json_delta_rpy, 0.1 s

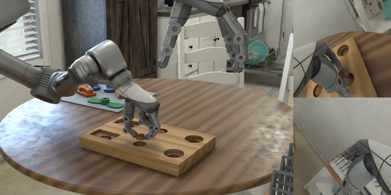R 562 -412 329, -1 0 -100, 87 -50 -1, 104, tips 9 -10 133, 25 112 135, 7 113 135, -11 113 131. L 583 -72 54, 0 0 -100, -72 69 0, 11, tips 16 -31 122, 18 -67 123, 7 -49 68, -11 -46 60. Base. Camera 242 -993 470, 34 89 -30, 93 -36 -1

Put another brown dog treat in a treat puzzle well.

{"left": {"position": {"x": -0.2, "y": 1.1, "z": 0.0}, "grip": 0.00}}
